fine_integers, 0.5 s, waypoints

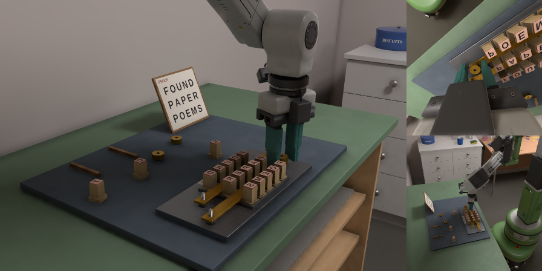R 555 -24 52, 1 -1 -100, 52 85 -1, 34. Base. Camera 335 718 385, 43 -83 -36, -89 -46 0
55521,-2354,5180,8454,30162,-125,3363,0,0,0

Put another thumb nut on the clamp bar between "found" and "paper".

56606,-2499,8029,6449,30652,-122,3364,-4,9,4
